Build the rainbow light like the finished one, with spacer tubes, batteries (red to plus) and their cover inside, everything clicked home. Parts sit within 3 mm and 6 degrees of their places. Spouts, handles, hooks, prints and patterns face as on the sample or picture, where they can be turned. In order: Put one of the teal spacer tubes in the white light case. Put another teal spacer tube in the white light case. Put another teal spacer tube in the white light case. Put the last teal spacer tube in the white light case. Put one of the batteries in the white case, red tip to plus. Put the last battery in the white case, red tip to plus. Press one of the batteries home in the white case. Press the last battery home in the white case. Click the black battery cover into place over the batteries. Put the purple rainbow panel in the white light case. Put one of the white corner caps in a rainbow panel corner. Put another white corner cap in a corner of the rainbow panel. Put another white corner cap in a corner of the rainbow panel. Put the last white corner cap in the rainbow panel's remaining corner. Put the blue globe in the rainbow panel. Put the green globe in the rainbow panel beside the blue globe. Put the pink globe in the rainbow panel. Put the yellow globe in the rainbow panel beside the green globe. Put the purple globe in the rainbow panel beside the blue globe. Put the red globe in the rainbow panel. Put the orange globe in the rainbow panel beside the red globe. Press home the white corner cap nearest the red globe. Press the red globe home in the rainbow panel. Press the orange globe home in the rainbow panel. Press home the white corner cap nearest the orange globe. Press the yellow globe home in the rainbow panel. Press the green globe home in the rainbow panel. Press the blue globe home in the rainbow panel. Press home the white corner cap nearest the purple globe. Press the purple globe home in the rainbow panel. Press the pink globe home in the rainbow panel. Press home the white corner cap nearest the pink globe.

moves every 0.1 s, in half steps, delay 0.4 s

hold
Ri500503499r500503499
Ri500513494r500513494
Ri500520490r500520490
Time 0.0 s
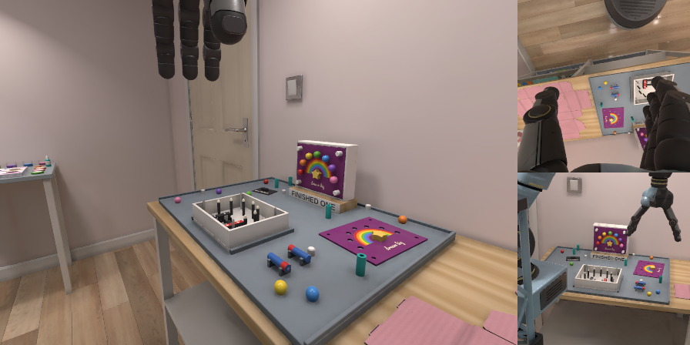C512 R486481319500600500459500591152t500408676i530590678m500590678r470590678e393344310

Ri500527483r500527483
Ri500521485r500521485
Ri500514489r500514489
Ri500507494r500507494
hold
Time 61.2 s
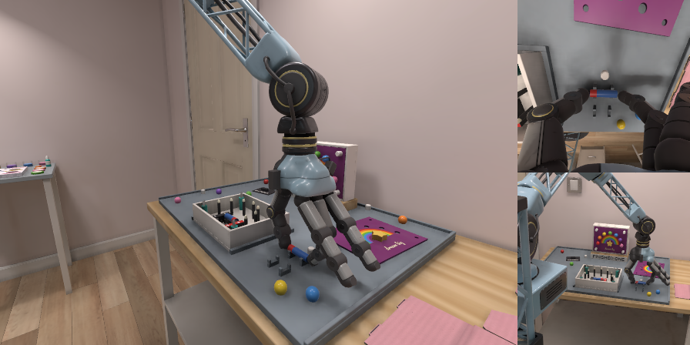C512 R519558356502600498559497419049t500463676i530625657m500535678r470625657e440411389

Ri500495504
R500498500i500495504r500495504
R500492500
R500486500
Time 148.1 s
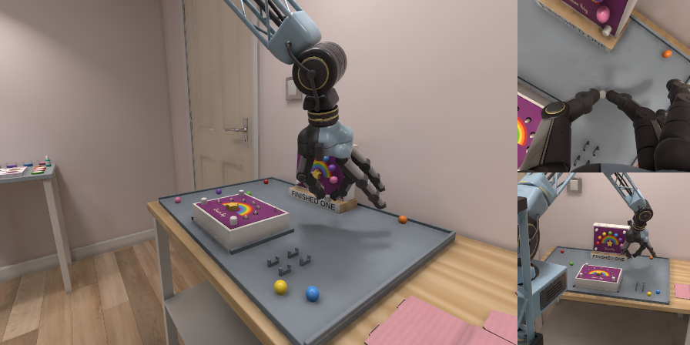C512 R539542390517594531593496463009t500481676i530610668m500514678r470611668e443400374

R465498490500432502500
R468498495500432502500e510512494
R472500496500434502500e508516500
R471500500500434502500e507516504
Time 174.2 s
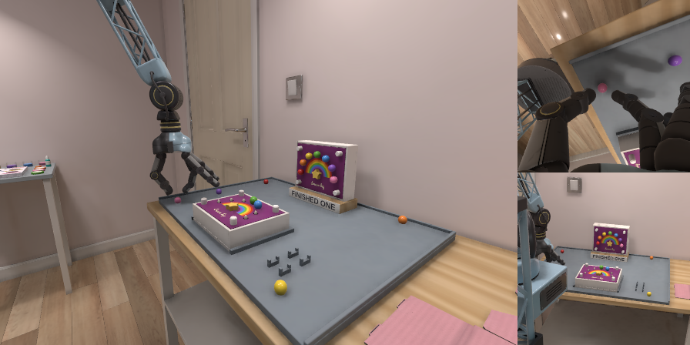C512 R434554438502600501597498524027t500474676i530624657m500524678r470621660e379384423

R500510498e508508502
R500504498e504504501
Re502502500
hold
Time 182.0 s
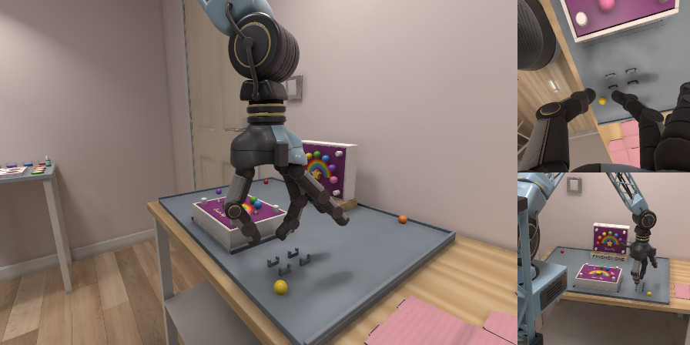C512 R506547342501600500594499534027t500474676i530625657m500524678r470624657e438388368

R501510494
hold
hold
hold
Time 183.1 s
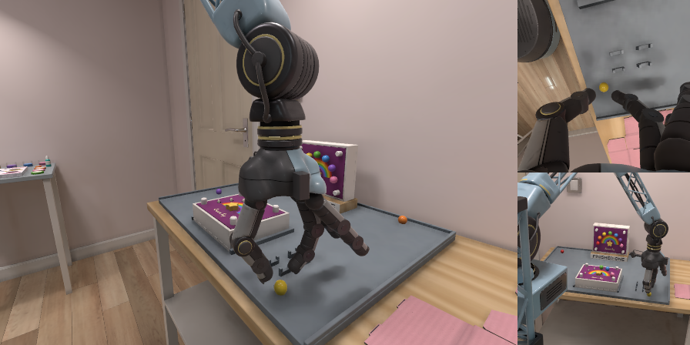C512 R509553334502600501593498536027t500474676i530625657m500524678r470624657e443393362

R500518500
R500510500
R500506500
hold
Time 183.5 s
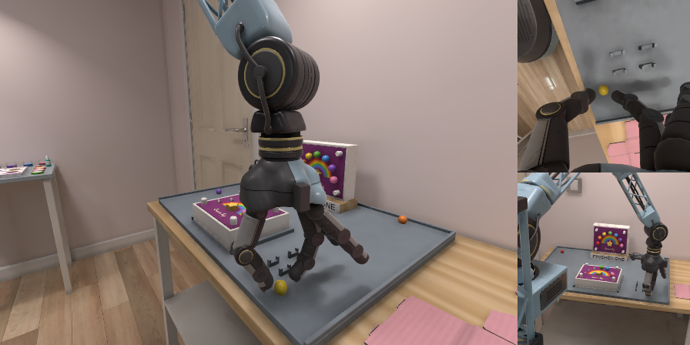C512 R509558334502600501593498536027t500474676i530625657m500524678r470624657e446397361

hold
Rt500504500m500497500
Rt500506500m500495500
hold
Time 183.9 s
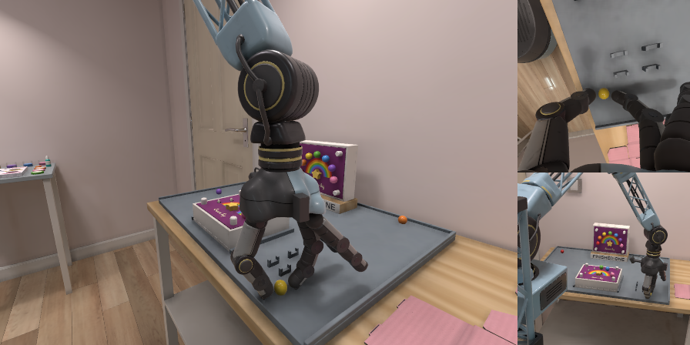C512 R509560334502600501593498536027t500474676i530625657m500524678r470624657e446398361

Rt500506500m500495500
Rt500506500m500495500
Rt500506500m500499500
Rt500503498i500498501m500496498r500499501
Ri500494505m500495498r500496503
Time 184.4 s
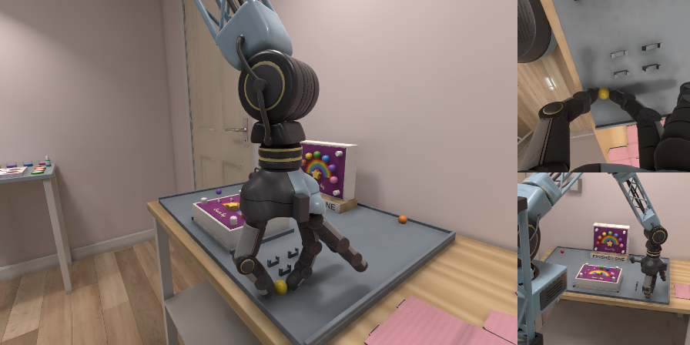C512 R509560334501600501593498536018t500478676i530625657m500520678r470624657e446398361

R500498500t500504499i500493506m500492498r500495504
R500490500t500504499m500493498r500494505
R499476506i500493505m500494498r500492506
R496464518i500494505
R490458539
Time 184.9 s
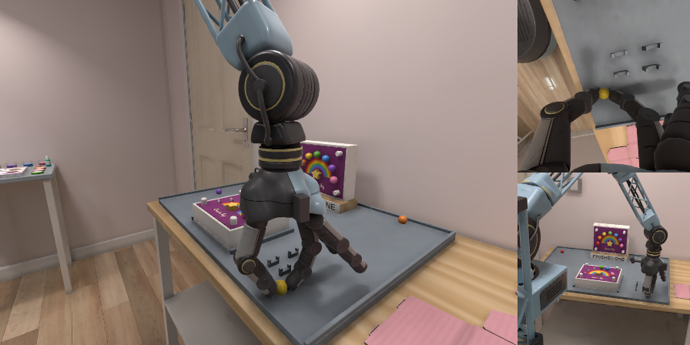C512 R509560334502600501593498536015t500480676i530620661m500518678r470621660e446398361

R484456564i500496502r500497502
R477458585i500501499r500497502e455470564
R473458605i500501499
R469464616i500499500
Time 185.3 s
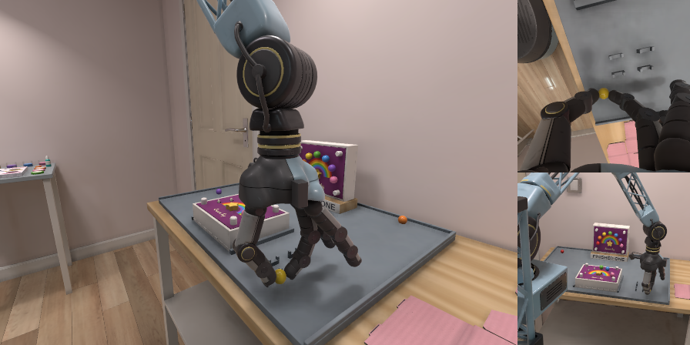C512 R508554337502600501593498536015t500480676i530614666m500518678r470613666e442393363

R470466620
R468472620
R468476620e444490572
R467480622e444496572
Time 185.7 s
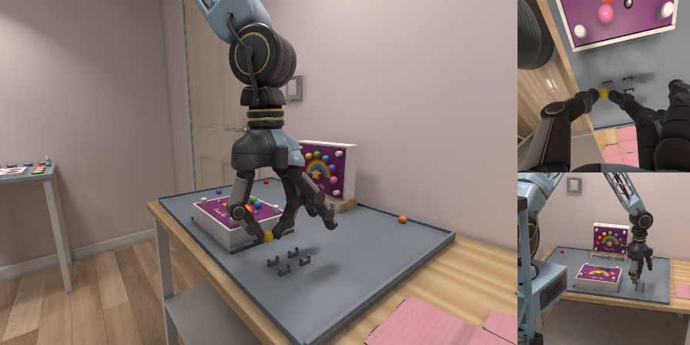C512 R503545357502600501593498536015t500480676i530612667m500518678r470611668e432386376

R468486620e447500566
R470494610e455504558
R473502596
R481510578
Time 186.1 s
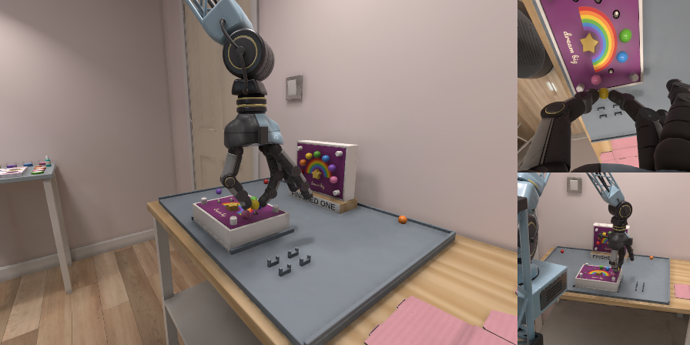C512 R496540381502600501593498536015t500480676i530610668m500518678r470611668e421383391

R488518555
R491520531
R495518513
R499510504
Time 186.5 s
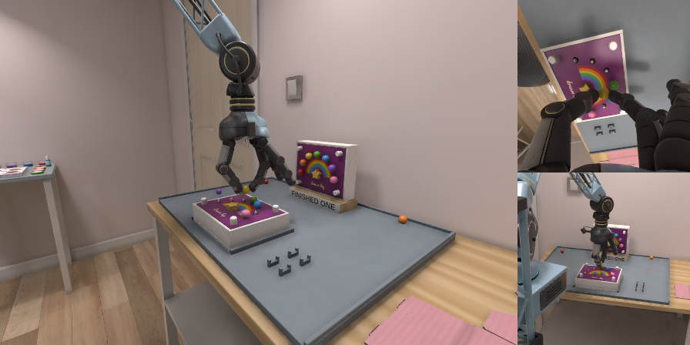C512 R491540402502600500593498536015t500480676i530610667m500518678r470611668e413385401

hold
hold
hold
hold
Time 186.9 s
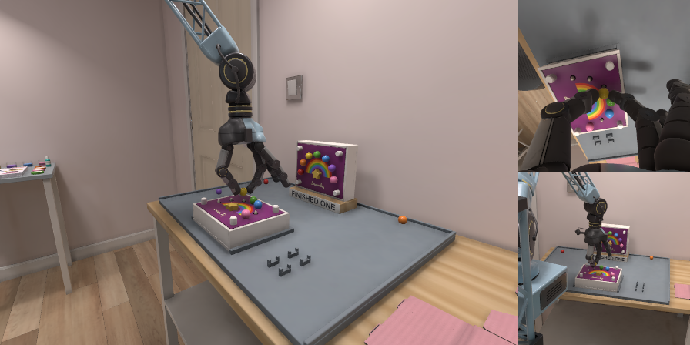C512 R490544406502600500593498536015t500480676i530610667m500518678r470611668e413388404

hold
R500504500
R500508500
R500514500
R500514498
R500514498
R500510500
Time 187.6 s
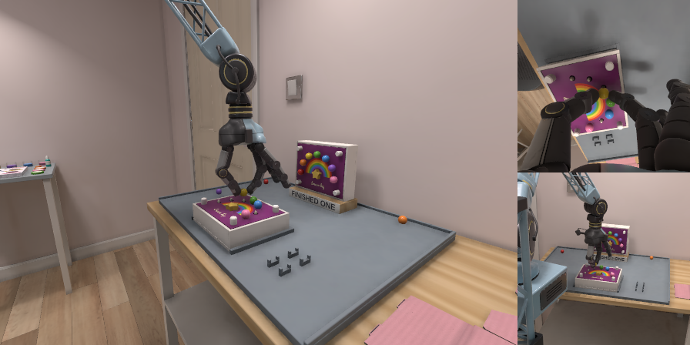C512 R490544406502600501593498536015t500480676i530610667m500518678r470611668e413388403

R500506500
R500504500
hold
hold
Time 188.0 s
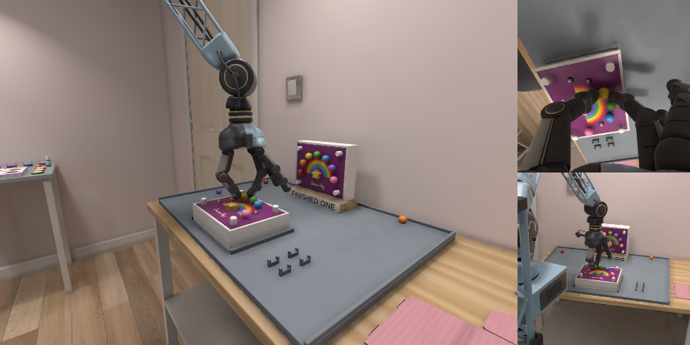C512 R490547406502600501593498536015t500480676i530610667m500518678r470611668e415390404

hold
Rt500502499m500497499
Rt500499500m500499500
Rm500501500
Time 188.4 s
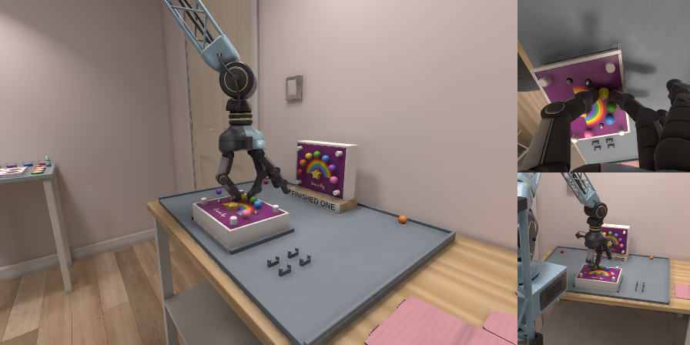C512 R490547406502600501593498536017t500478676i530610667m500519678r470611668e415390404

Rt500499500
Rt500499500m500501500
Rt500498500m500501500
Rt500494500i500501499m500505500r500501499
Rt500495500i500507495r500507495
Rt500497500i500509494r500510492
Ri500508494r500510492
R500494500i500507495r500508494
R500488500i500506495
R496478507r500502498
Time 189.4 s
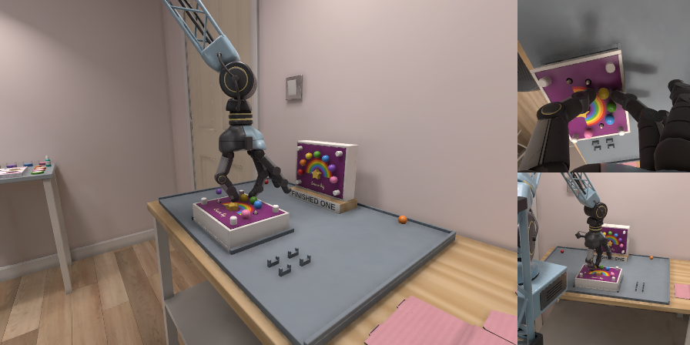C512 R490548406502600501593498536027t500474676i530616664m500524678r470616664e415390404

R490472518
R481474539i500501499r500501499e467488521
R470480561r500503497e458496534
R461490584r500503497e451502545
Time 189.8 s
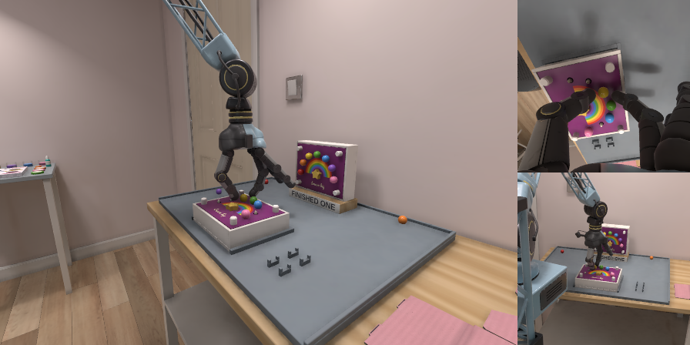C512 R490545406502600501593498536027t500474676i530623658m500524678r470624657e414388403

R453496602r500505496e447508548
R447502611e446514552
R445508613r500505496e446520552
R447514611e448524552
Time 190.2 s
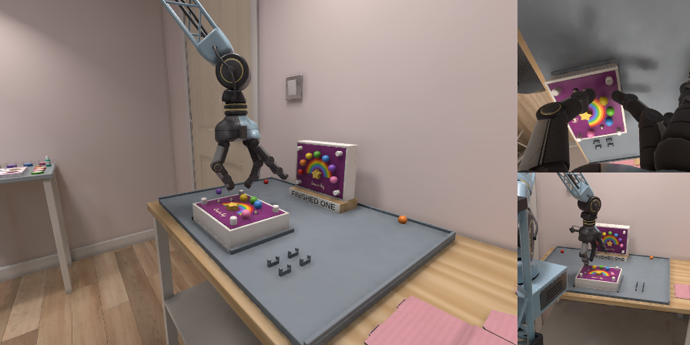C512 R485541415502600501593498536027t500474676i530624657m500524678r470621660e409387407

R448520609r500501499e453530549
R452526600e460532544
R459530585e469534538
R470532565e479534530
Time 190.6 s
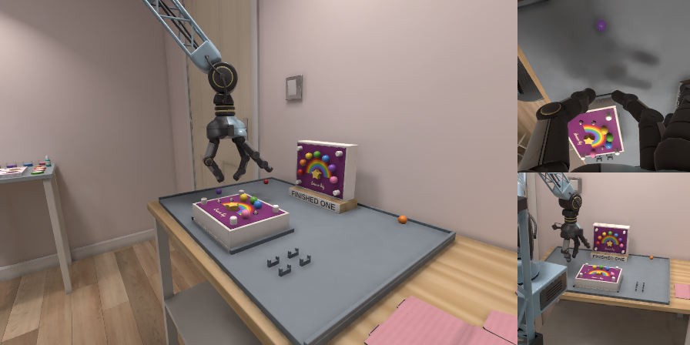C512 R473543440502600500593498536027t500474676i530624657m500524678r470624657e395391420

R480532543
R489528524
R496518509
R498512502
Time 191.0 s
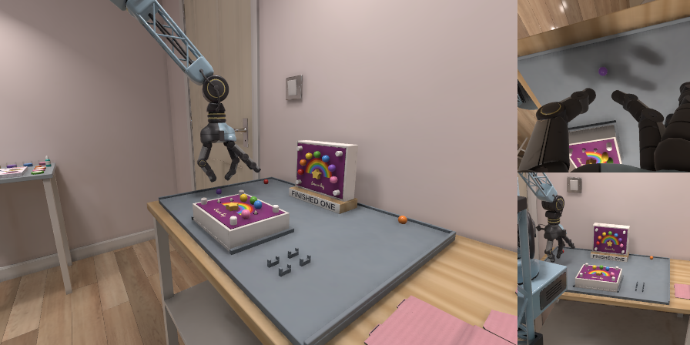C512 R466547456502600500593498536027t500474676i530624657m500524678r470625657e389396427

hold
R500500500
hold
hold
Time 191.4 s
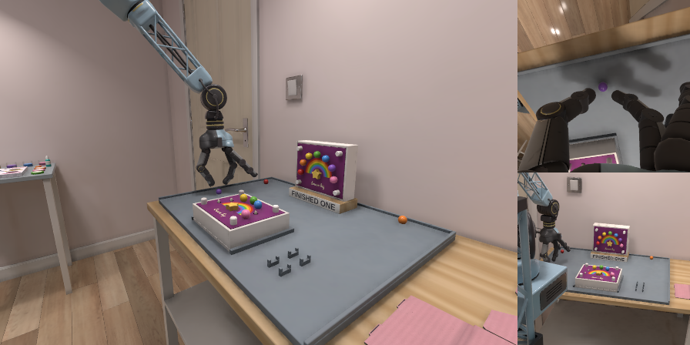C512 R463553461502600500593498536027t500474676i530624657m500524678r470625657e388401430

hold
R500506498
R500514498
R500524500
R500530500
R500528500
